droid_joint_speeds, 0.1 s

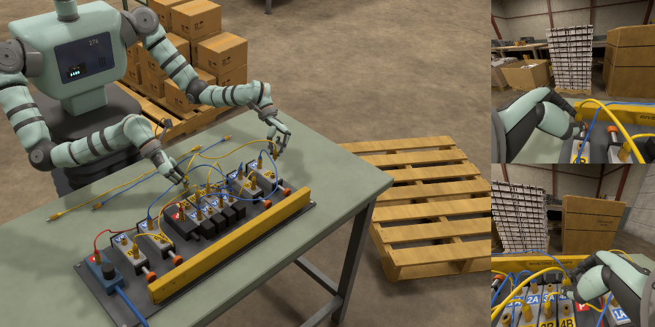R joints 46 12 -37 91 29 -89 123, 580 13 158, 34 53 -78, 86 -51 3, 3, tips 13 27 104, 16 48 106, 5 38 53. L joints 37 19 16 77 48 -76 57, 650 313 151, 34 -56 -76, -86 -51 -1, 3, tips 13 -28 104, 13 -49 106, 5 -38 53. Torso joints 351. Base. Camera 1435 -538 1036, -57 53 -63, 67 75 2

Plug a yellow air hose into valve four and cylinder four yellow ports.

[-0.21, 0.02, -0.16, -0.24, -0.46, 0.68, 0.18, 1.00, 0.015, 0.000, 0.001, 0.000, 0.000, 0.000, 0.000, 0.000, 0.000, -0.10, -0.06, 0.03, -0.31, 0.04, 0.49, -0.29, 1.00, -0.005, 0.012, 0.004, 0.000, 0.000, 0.000, 0.000, 0.000, 0.000, 0.005, 0.000, 0.000, 0.00]
